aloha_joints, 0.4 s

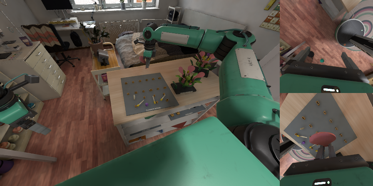R joints 103 46 -100 89 98 -88 -11, 660 -285 1067, 2 0 -100, 80 -60 1, 14. L joints 99 66 -81 133 -76 100 -168, 410 284 1103, -1 0 -100, -83 -55 0, 110. Torso joints 659. Base. Camera 137 -18 1448, 60 -24 -76, -36 -93 1
[1.721, 1.150, -1.419, 2.326, -1.333, 1.746, -2.926, 1.00, 1.795, 0.809, -1.753, 1.551, 1.714, -1.530, -0.198, 0.13, 0.659, 0.000, 0.000, 0.000]

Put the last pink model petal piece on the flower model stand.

[1.720, 1.151, -1.420, 2.326, -1.336, 1.745, -2.928, 1.00, 1.819, 1.087, -1.737, 1.690, 1.687, -1.592, -1.080, 0.08, 0.659, 0.000, 0.000, 0.000]
